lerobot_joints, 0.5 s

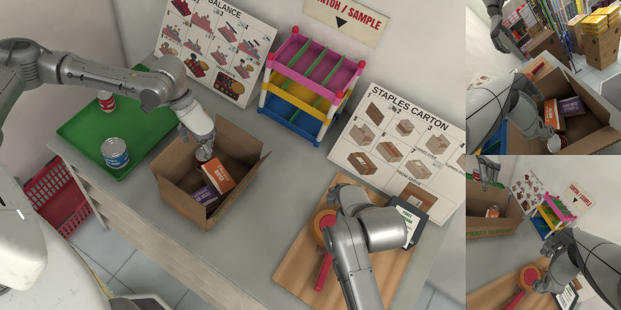R joints 31 63 -34 120 62 -62 14, 601 -279 1122, 0 0 -100, 78 63 0, 59, tips 12 13 134, 25 88 136, 7 89 136, -12 89 131. L joints 47 53 -55 116 82 -61 -24, 543 123 1062, -2 4 -100, -5 100 4, 39, tips 12 -13 134, 16 -89 136, 7 -48 79, -11 -44 71. Torso joints 927. Base. Camera 123 -284 2024, 42 28 -86, 64 -76 6
{"right_j1.pos": 30.6, "right_j2.pos": 63.1, "right_j3.pos": -33.7, "right_j4.pos": 120.4, "right_j5.pos": 61.9, "right_j6.pos": -62.4, "right_j7.pos": 14.1, "right_grip.pos": 57, "right_thumb_x.pos": 12.5, "right_thumb_y.pos": 13.3, "right_thumb_z.pos": 134.1, "right_index_x.pos": 24.6, "right_index_y.pos": 88.4, "right_index_z.pos": 135.6, "right_middle_x.pos": 6.8, "right_middle_y.pos": 89.0, "right_middle_z.pos": 135.6, "right_ring_x.pos": -11.6, "right_ring_y.pos": 89.4, "right_ring_z.pos": 131.4, "left_j1.pos": 46.7, "left_j2.pos": 52.6, "left_j3.pos": -55.2, "left_j4.pos": 116.2, "left_j5.pos": 82.0, "left_j6.pos": -61.2, "left_j7.pos": -23.5, "left_grip.pos": 38, "left_thumb_x.pos": 12.4, "left_thumb_y.pos": -12.7, "left_thumb_z.pos": 134.0, "left_index_x.pos": 16.5, "left_index_y.pos": -88.6, "left_index_z.pos": 135.6, "left_middle_x.pos": 6.7, "left_middle_y.pos": -47.5, "left_middle_z.pos": 79.3, "left_ring_x.pos": -10.9, "left_ring_y.pos": -43.6, "left_ring_z.pos": 71.0, "t1.pos": 927.0, "forward.pos": 0.0, "left.pos": 0.0, "turn_left.pos": 0.0}

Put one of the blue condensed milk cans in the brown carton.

{"right_j1.pos": 30.6, "right_j2.pos": 63.1, "right_j3.pos": -33.7, "right_j4.pos": 120.4, "right_j5.pos": 61.9, "right_j6.pos": -62.4, "right_j7.pos": 14.1, "right_grip.pos": 57, "right_thumb_x.pos": 12.6, "right_thumb_y.pos": 13.2, "right_thumb_z.pos": 134.1, "right_index_x.pos": 24.6, "right_index_y.pos": 88.6, "right_index_z.pos": 135.6, "right_middle_x.pos": 6.7, "right_middle_y.pos": 89.0, "right_middle_z.pos": 135.6, "right_ring_x.pos": -11.5, "right_ring_y.pos": 89.2, "right_ring_z.pos": 131.4, "left_j1.pos": 41.7, "left_j2.pos": 58.4, "left_j3.pos": -50.8, "left_j4.pos": 108.2, "left_j5.pos": 65.5, "left_j6.pos": -55.6, "left_j7.pos": -3.7, "left_grip.pos": 38, "left_thumb_x.pos": 12.4, "left_thumb_y.pos": -12.1, "left_thumb_z.pos": 134.0, "left_index_x.pos": 16.5, "left_index_y.pos": -89.2, "left_index_z.pos": 135.6, "left_middle_x.pos": 6.7, "left_middle_y.pos": -47.6, "left_middle_z.pos": 79.5, "left_ring_x.pos": -10.9, "left_ring_y.pos": -43.9, "left_ring_z.pos": 71.5, "t1.pos": 927.0, "forward.pos": 0.0, "left.pos": -0.1, "turn_left.pos": 0.0}
